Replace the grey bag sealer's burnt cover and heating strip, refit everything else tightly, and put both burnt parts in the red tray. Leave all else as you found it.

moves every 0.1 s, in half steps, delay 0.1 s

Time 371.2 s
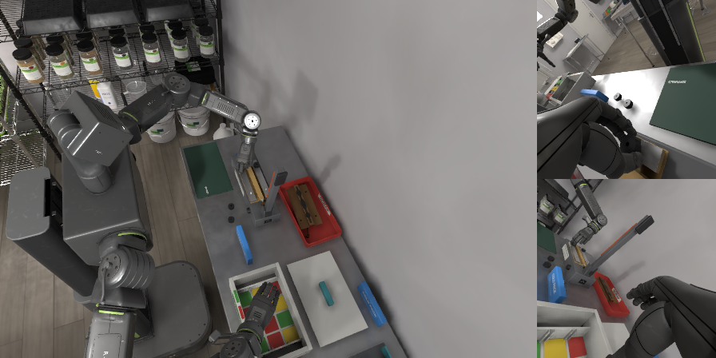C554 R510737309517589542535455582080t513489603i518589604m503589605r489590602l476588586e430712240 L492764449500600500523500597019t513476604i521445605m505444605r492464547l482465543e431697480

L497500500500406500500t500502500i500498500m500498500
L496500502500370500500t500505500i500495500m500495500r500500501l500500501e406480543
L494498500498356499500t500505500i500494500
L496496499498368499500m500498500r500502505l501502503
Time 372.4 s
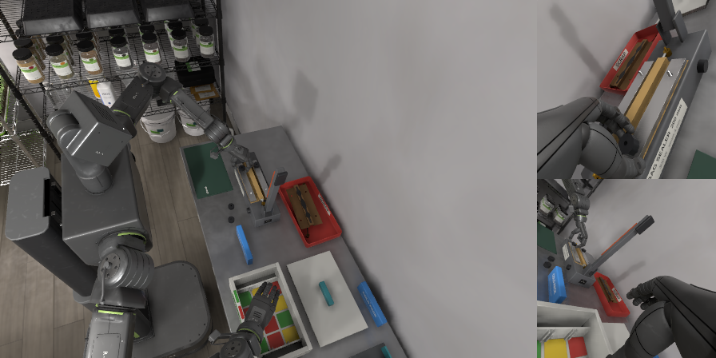C554 R510737310517589541535455582080t513489603i518589604m503589605r489590602l476588586e430711239 L491764449498600500400498505030t513482604i520439605m505440605r492466554l482468549e409693489

Re499506502 L503498500501350498500e601506470
Re499506502 L504500495501348498500e644446444
L501500496500348500500e670382408
L499496504506374500500t500495500i500504500m500506500e649366398
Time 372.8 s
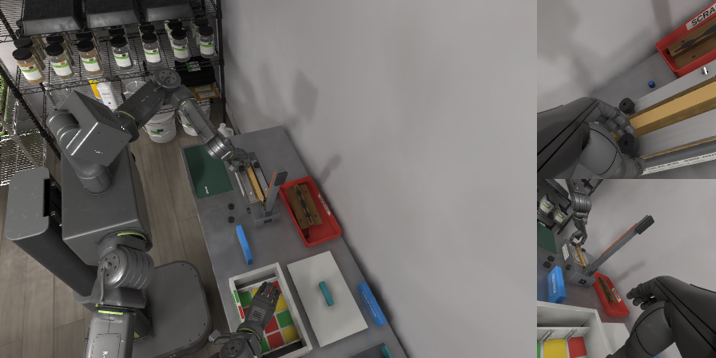C554 R510737310517589541535455582080t513489603i518589604m503589605r489590602l476588586e430712240 L492764448499600497430498429029t513482604i520442605m505438606r492466555l482468549e422695485

L498494512507420501500t500490500i500498501m500503500e594398420
Lt500496499i499500500m499503499e543448455
Lt500491497i499503499m499505497r500500498l500499499
Lt501487495i499508498m500507497l501500498
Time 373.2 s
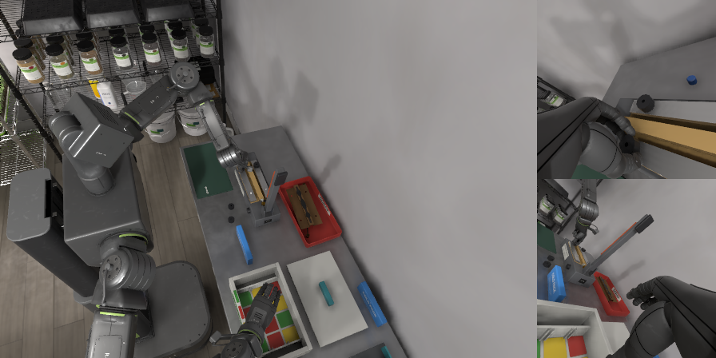C554 R511738309517589542535455582080t513489603i518589604m503589605r489590602l476588586e430712240 L492764449500600500468500405022t513476604i519443605m505441605r492466555l482468549e441677472

Lm500506498r500500498
Lt501485495m500505499r500500498l501500498
Lt501485495i499508498r500500498l500500498
Lt500491498i499504499m500501500r500500498l500500498
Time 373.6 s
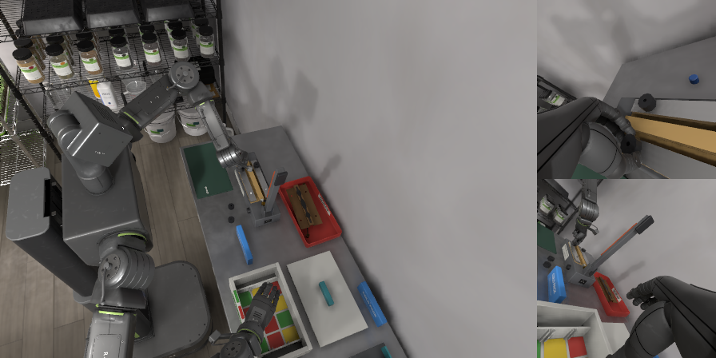C554 R510737309517589542535455582080t513489603i518589604m503589605r489590602l476588586e430712240 L492764449500600500469500405018t513475603i520444605m505445604r492466552l483467547e442676471

Lr500500498l500500498
Lt500488497i500507499m500504499r500500498
Lt501487496i500508498m500505499r500500498l500499498
Lr500500498
L499500502500534500500t501486496i499509498m500505499
L499500502500582500500r500499499l500499499
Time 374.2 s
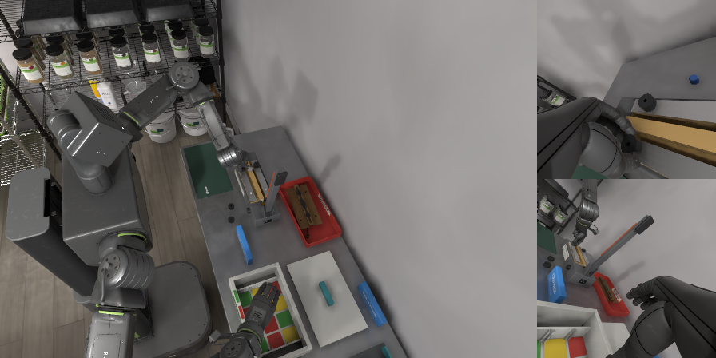C554 R510737309517589542535455582080t513489603i518589604m503589605r489590602l476588586e430712240 L492764449500600500468500405017t513475604i520445605m505446604r492466549l482467544e442676471

L497500500497624500500m500505498e400522572
L494500500497644500500t502482494m500506497r499499499e364558589
L494500500498650499500t502481493i498510497m500508497r499499499l500499500e349584585
L495500503500650497500t503480493m500509497e363578562
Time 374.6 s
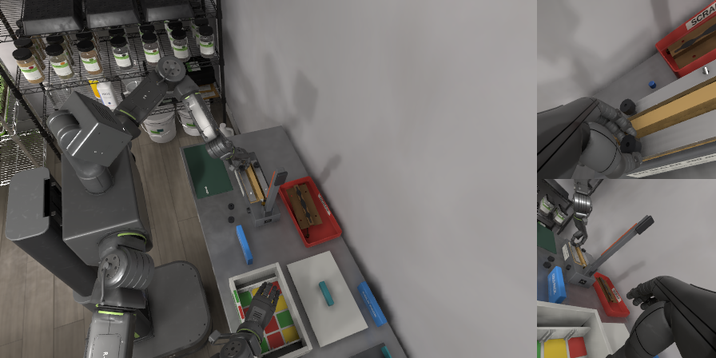C554 R510737310517589542535455582080t513489603i518589604m503589605r489590602l476588586e430712240 L492764449498600499416498446017t513475604i520445605m505445604r492465548l482466543e429679480

L495500503500636497500i498511496r500499499
L496500502500616497500i498512496
L497500500500600497500e493478499
L499500502498590499500e504496498
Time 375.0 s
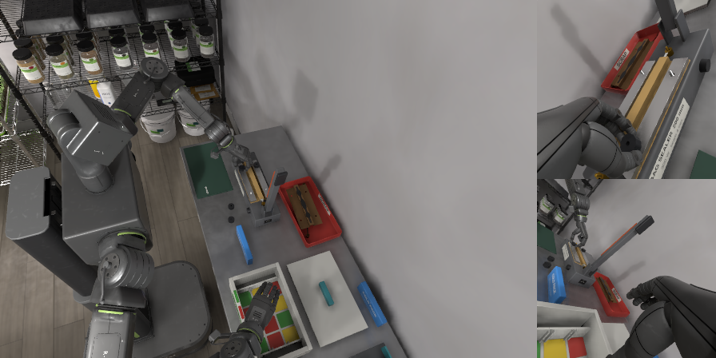C554 R510737310517589541535455582080t513489603i518589604m503589605r489590602l476588586e430712240 L492764449499600501402499520016t514474604i520444605m505445604r491464547l482465543e411687488

L500500503498590499500
L500500503498592499500
L499500502497598500500
L499500502497614500500
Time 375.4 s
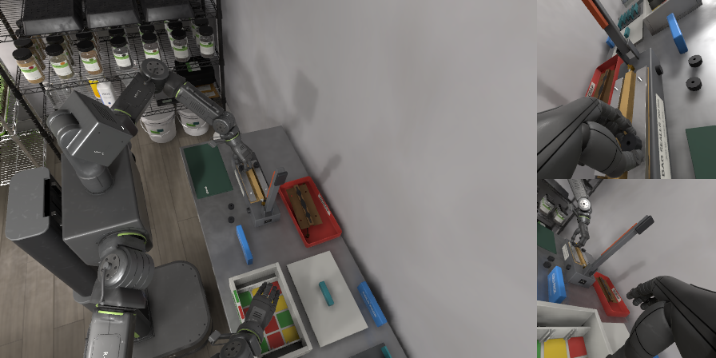C554 R510737309517589542535455582080t513489603i518589604m503589605r489590602l476588586e430712240 L492764450500600502425499567016t515474604i520444605m505446604r492464547l482465543e412688488

L497500500497632500500t499482493i498513496
L498500499497646500500e596532464
L498500499496640502500t499488496i498510498m500506498
L498498499497600503500t500496499i499503499m500502499
